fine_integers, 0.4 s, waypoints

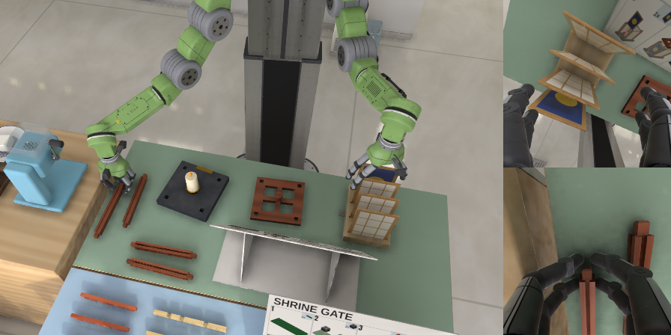R 388 -508 795, 0 0 -100, 14 99 0, 7, tips 18 -11 147, 18 12 147, -18 17 147, -18 -17 147. L 428 292 1011, 0 0 -100, 32 -95 0, 126, tips 18 74 147, 18 -74 147, -18 -74 147, -18 74 147. Base. Camera 1183 6 2031, -59 -5 -80, -10 100 0
38802,-50766,79505,2200,31303,22,703,1806,-1091,14668,1842,1212,14657,-1842,1715,14688,-1842,-1695,14686,42803,29156,101117,30983,5076,67,12610,1842,7400,14657,1842,-7407,14654,-1842,-7407,14654,-1842,7407,14654,0,0,0

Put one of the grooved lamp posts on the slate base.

38803,-50736,79422,2194,31322,49,0,1805,-468,14576,1842,572,14658,-1842,1220,14577,-1842,-1335,14540,42908,29161,101038,30979,5076,63,12610,1842,7401,14657,1842,-7409,14653,-1842,-7408,14653,-1842,7408,14653,-41,1,0
